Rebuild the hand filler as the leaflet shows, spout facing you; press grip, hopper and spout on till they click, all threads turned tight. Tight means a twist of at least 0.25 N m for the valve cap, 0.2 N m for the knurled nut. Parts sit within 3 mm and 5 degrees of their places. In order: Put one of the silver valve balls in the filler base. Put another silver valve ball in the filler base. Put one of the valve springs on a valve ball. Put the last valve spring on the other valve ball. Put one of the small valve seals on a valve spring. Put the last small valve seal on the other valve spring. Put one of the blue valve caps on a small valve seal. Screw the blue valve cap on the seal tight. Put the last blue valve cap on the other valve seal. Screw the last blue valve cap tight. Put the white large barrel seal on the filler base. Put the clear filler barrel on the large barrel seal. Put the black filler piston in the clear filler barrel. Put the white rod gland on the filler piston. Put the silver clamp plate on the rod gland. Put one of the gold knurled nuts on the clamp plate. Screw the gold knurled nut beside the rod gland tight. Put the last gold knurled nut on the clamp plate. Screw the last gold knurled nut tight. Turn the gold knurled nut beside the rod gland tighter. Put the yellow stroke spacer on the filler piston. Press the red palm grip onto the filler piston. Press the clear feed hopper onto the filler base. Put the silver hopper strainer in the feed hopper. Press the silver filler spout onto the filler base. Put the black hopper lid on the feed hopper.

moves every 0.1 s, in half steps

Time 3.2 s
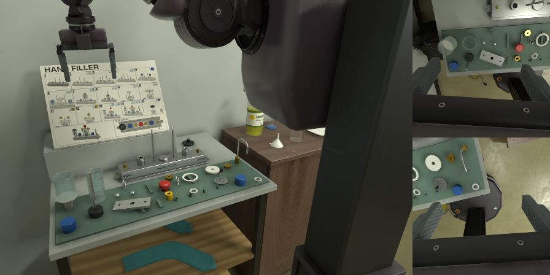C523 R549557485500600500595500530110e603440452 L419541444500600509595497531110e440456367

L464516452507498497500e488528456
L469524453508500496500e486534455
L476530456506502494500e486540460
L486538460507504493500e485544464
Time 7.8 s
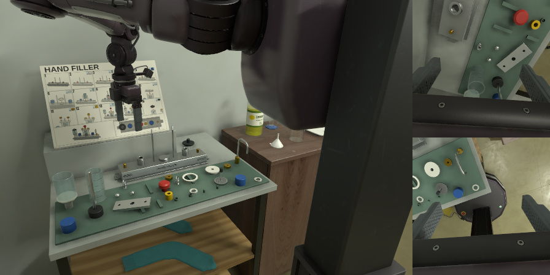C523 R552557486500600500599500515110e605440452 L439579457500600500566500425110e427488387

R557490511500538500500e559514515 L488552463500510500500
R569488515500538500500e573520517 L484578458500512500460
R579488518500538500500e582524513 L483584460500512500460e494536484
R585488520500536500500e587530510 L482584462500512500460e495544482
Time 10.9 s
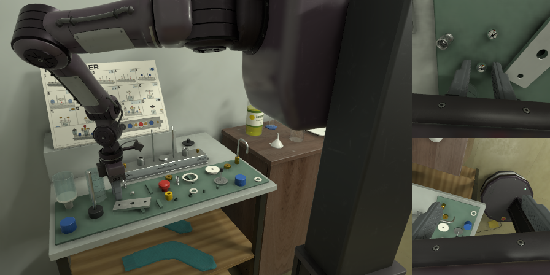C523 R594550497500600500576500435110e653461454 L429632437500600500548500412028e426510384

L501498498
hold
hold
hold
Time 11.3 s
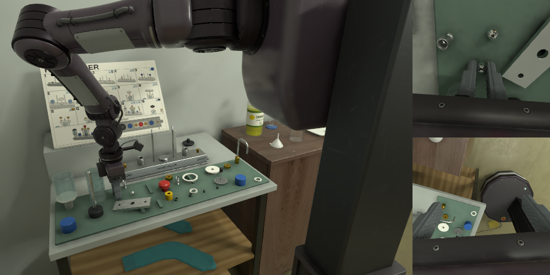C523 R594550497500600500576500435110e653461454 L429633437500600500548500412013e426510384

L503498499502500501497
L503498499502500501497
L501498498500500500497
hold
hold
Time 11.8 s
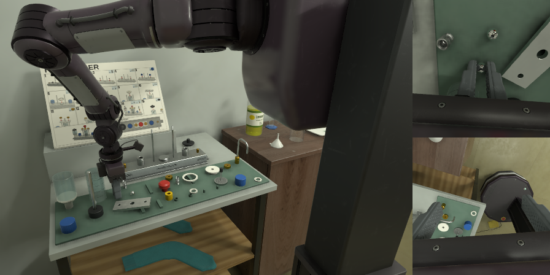C523 R594550497500600500576500435110e653461454 L429633437500600500548500412013e426510384

R506498499500504500500 L503478499
R510498499500510500500 L504460505500498500500
R514498500500512500500 L509452530500486500500
R518498502500510500500 L516452556500474500500
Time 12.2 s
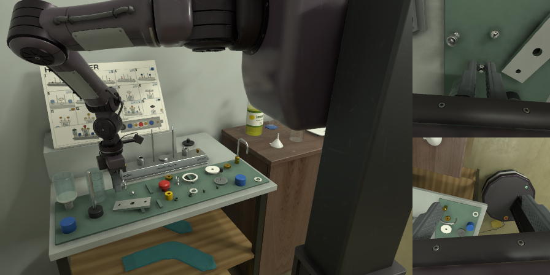C523 R595550497500600500572500430110e654462454 L430626440500600501552500415013e426508383

R521498504500510500500 L523458575500470500500
R526496505500512500500 L524466580499468502500
R526496505500512500500 L524470580499466502500e518498571
R527496503500510500500 L522470579500466500500e520500571
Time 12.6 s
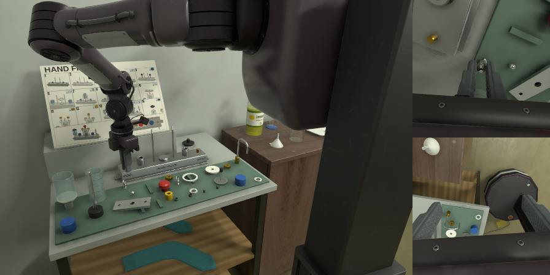C523 R600549499500600500566500424110e656463452 L434618458500600500572500430013e428508395

R528494502500510500500 L520470578500466500500e525502571
R525494502500512500500 L521474574500466500500e529504569
R522494503500512500500 L521482569500470500500
R518498502500510500500 L517496557500476500500
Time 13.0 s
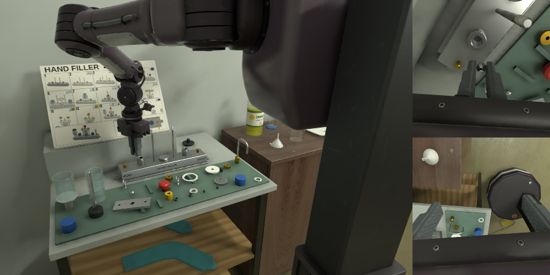C523 R605548500500600500559500419110e659465450 L438613475500600500587500450013e434508409

R512498501500510500500 L510510535502484501500
R508496498500510500500 L503518514502492501500
L501512503
hold
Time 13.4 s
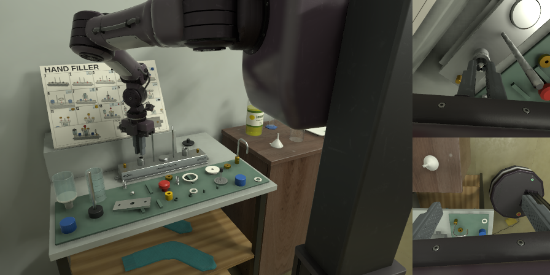C523 R607548500500600499554500416110e660466449 L440616480500600500590500457013e437511414

hold
R501500498 L499500497
hold
hold
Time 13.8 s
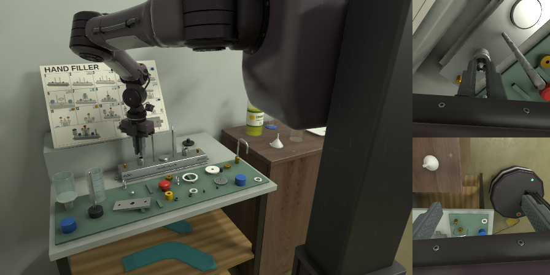C523 R607548500500600499554500416110e660466449 L440616480500600500590500457013e437511414

L499498497
L499498494
hold
L499498497
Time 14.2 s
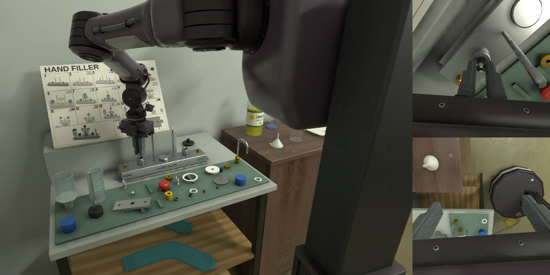C523 R607548500500600499554500416110e660466449 L439616480500600500590500457013e437511414

hold
hold
L501504498
L501510498
L501512498
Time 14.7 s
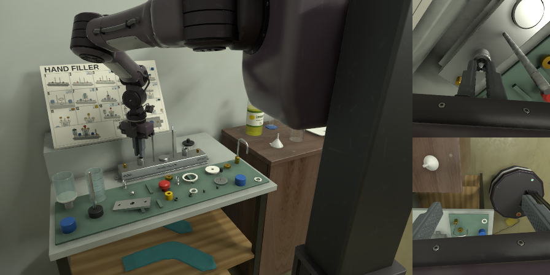C523 R607548500500600499554500416110e660466449 L439618480500600500590500457013e437512414

L501510498
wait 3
L501498498500500500509
hold
hold
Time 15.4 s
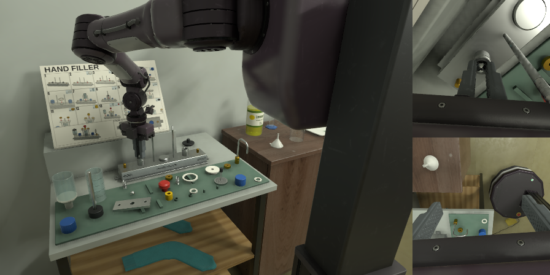C523 R607548500500600499554500416110e660466449 L440619480500600500590500457013e438512415

hold
hold
hold
hold
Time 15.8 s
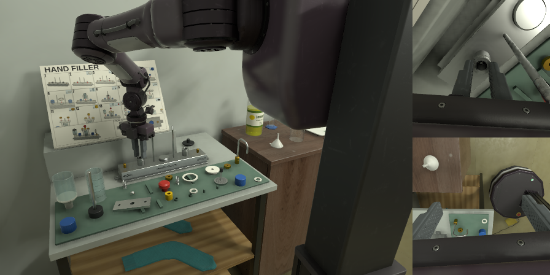C523 R607548500500600499554500416110e660466449 L440619480500600500590500457022e438512415

hold
L501480496500500500506
L501464488
L499470458
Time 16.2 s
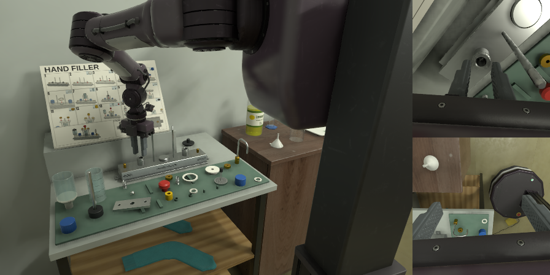C523 R607548500500600499554500416110e660466449 L440615479500600500590500457028e436511413

L500488423
R499498494 L501508407e469492431
L501522405e475498436
L501530405e480504436
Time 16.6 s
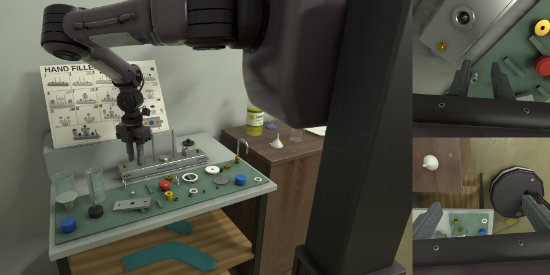C523 R607548500500600499554500416110e660465450 L440616461499600500590501457028e429509398

L503530408e483500436
L504526418
L502524432
L501524455
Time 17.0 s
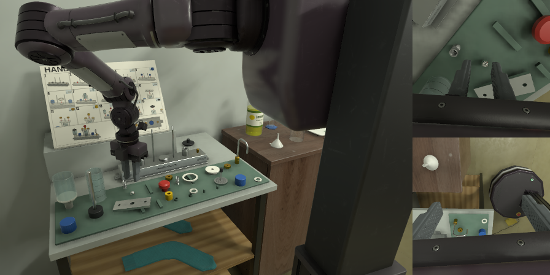C523 R607548500500600499554500416110e660466450 L440622443500600500590500457028e426509384

L501522477
L500512493
hold
hold
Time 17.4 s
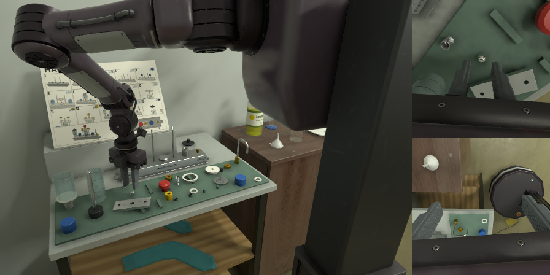C523 R607548500500600499554500416110e660466450 L440626441500600500590500457028e426510383

hold
hold
hold
L503514499
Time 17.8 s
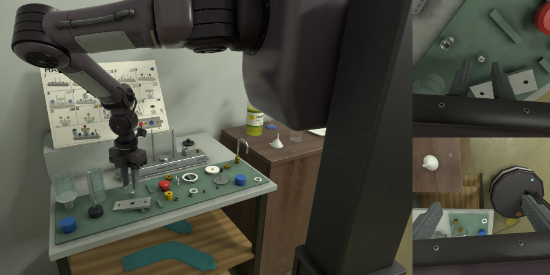C523 R607548500500600499554500416110e660466450 L440625440500600500590500457028e426510383

L503530499
L503532499
L501526498
L501516498
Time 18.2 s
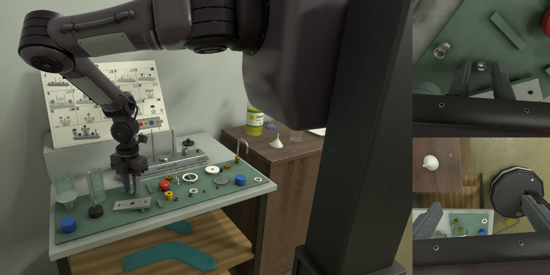C523 R607548500500600499554500416110e660466450 L440632441500600500590500457028e427513386

hold
hold
L501498498500500500482
hold
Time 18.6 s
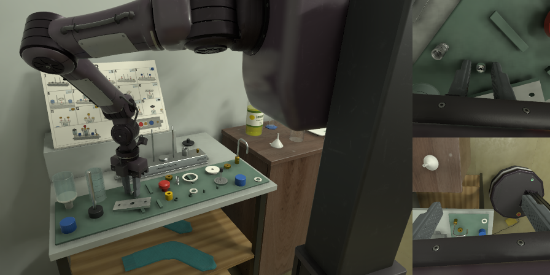C523 R607548500500600499554500416110e660466450 L440633441500600500590500457028e427513387

hold
hold
hold
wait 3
L503476499
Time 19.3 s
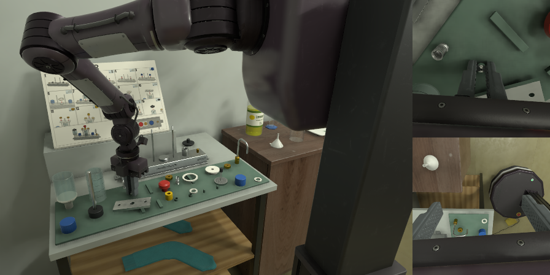C523 R607548500500600499554500416110e660466450 L440633441500600500590500457013e427513387

L512454503
L542448516
L572452529
L587458538e509496552
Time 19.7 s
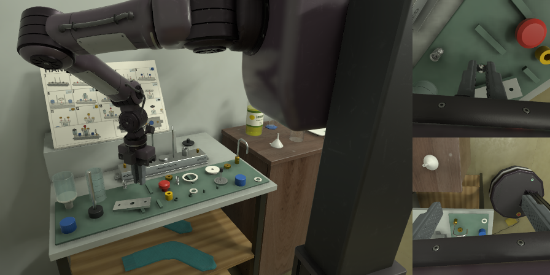C523 R607548500500600499554500416110e660466450 L449623444500600500590500457013e427511387

L590464550e516496570
L585468561
L579470566
L569470574
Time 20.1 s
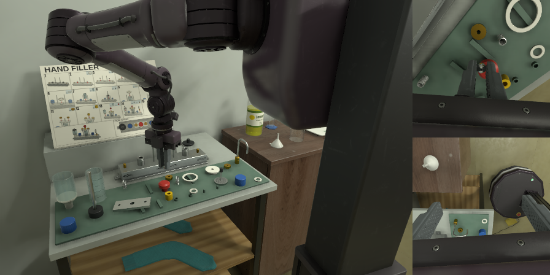C523 R607548500500600499554500416110e660465450 L467615458500600500590500457013e431511403

L558470583
L548470591
L537472596e554492579
L525480600e560490576
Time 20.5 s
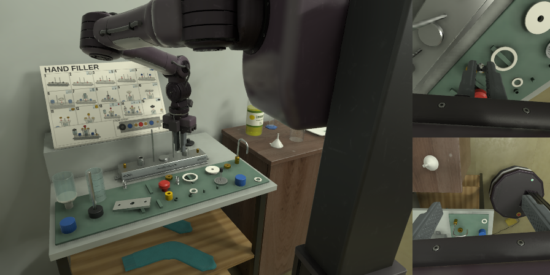C523 R607548500500600499554500416110e660466450 L478609478500600500590500457013e442511421

L515492601
L505512590
L500530569
L498536539
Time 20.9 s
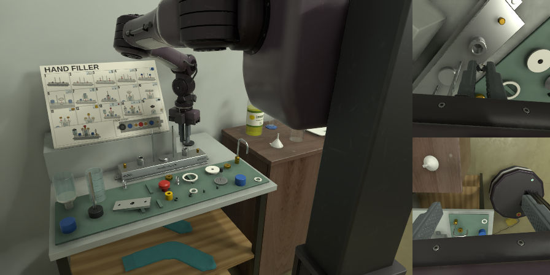C523 R607548500500600499554500416110e660466449 L480612498500600499590500457013e456512435

L497532512503500499500
L497518498
hold
L498500496
